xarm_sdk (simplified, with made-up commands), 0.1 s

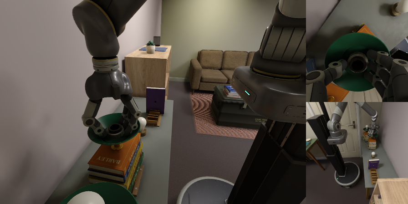R 552 202 239, 0 0 -100, -75 -66 0, 50, tips 0 -37 176, 30 32 178, 0 37 179, -30 31 178. Base. Camera 385 532 510, 13 -88 -46, -99 -16 2
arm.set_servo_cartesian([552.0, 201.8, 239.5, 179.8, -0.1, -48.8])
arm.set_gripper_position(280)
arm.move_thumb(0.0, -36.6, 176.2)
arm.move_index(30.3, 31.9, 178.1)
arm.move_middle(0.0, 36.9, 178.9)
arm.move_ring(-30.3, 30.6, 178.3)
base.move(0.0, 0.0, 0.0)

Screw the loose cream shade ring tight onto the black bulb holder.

arm.set_servo_cartesian([553.7, 202.2, 237.2, 180.1, -0.1, -46.5])
arm.set_gripper_position(191)
arm.move_thumb(0.0, -30.9, 176.2)
arm.move_index(30.3, 29.3, 177.9)
arm.move_middle(0.0, 36.8, 178.3)
arm.move_ring(-30.3, 28.0, 178.1)
